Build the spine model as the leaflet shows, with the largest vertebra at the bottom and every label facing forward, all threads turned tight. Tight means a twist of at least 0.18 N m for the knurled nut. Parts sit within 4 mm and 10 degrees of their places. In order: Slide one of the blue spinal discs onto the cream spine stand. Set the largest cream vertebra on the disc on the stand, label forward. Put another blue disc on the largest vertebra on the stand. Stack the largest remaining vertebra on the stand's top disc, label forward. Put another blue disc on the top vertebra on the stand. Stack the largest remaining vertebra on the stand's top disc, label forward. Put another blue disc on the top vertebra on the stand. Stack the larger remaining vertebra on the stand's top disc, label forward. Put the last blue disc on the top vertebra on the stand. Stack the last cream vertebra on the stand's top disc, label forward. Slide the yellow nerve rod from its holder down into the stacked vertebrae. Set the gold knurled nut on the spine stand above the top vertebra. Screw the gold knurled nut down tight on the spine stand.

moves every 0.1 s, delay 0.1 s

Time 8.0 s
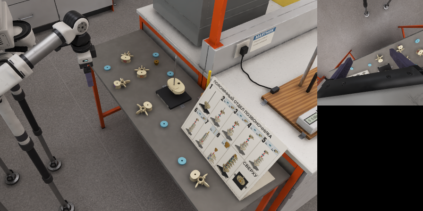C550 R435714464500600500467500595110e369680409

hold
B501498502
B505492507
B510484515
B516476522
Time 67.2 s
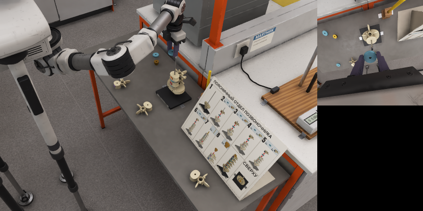C550 R520730518499600500553501415036e471678443

R504508500
R500510500
R500510500
R500506500
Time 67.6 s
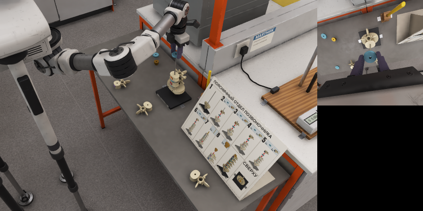C550 R523733518500600500553500415036e472680444

hold
hold
R500506500502500497500
R500512500504500494500
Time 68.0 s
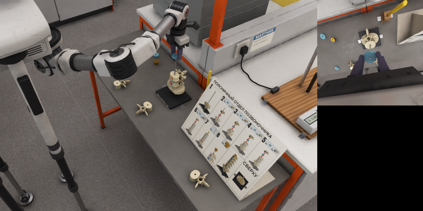C550 R523735518500600500553500415036e472681443

R500514500506500490500
R500512500508500487500
R500511500509500485500
R500511500509500485500
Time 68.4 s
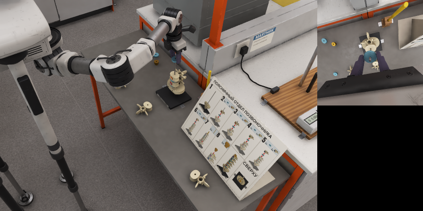C550 R523740518513599508553500415036e469683436

R500512500509500485500
R500514500509500487500
R499520500507500490500
R499526500505500493500
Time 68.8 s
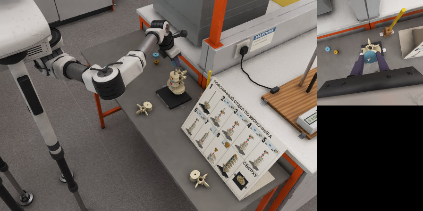C550 R523745518534591521553500415036e462688426

R499530500
R499530500499500501500
R499524500498500502500
R499515500
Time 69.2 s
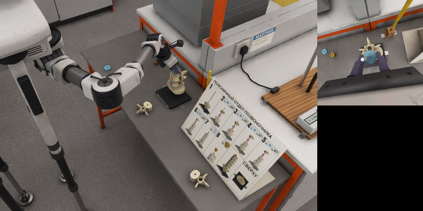C550 R523756518539589525553500415036e462695423

R500507500500500501500
R500504500500500501512
hold
hold
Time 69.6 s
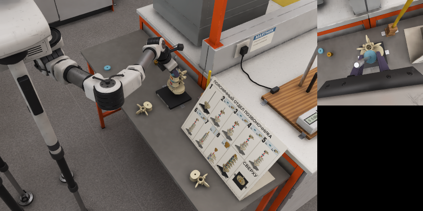C550 R523760518538589524553500415036e463696424

hold
hold
hold
R500500499
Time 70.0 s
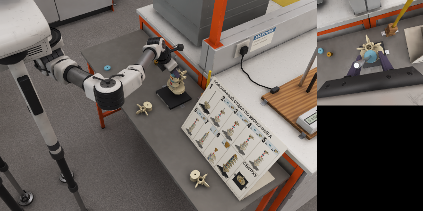C550 R523760518538589524553500415048e463696424

hold
hold
hold
R491491495
R482482490500498500500
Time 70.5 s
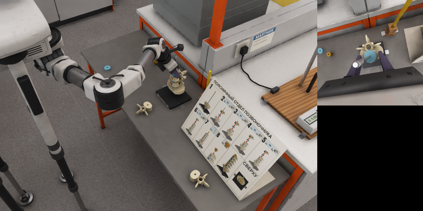C550 R523760518538589524553500415048e462696423

R475478487499487501500
R473480487498475503500
R476487489497468504500
R480493491496465504517
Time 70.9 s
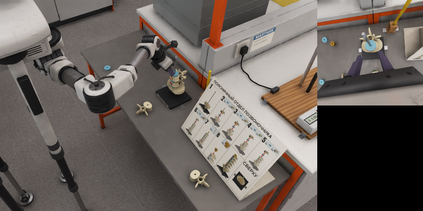C550 R514753513532590529567500425048e454693416

R484500493495463503500
R485505494495463502500
R486512494495464502500
R487515493495464501500
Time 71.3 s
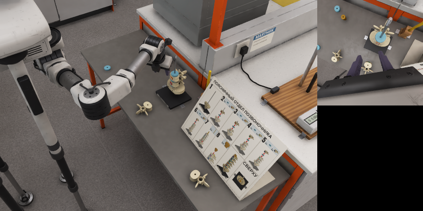C550 R507752510512593534595499468054e452697413

R488517493495464501500
R488516493494464500500
R489516493494464499500
R490516492495464498500
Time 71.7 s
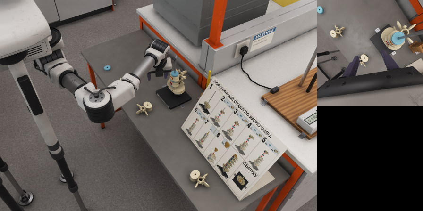C550 R501758507494596528598500520065e455702415

R490517492495464497500
R490517492495463497500
R490516492496463497500
R491516492497464496500
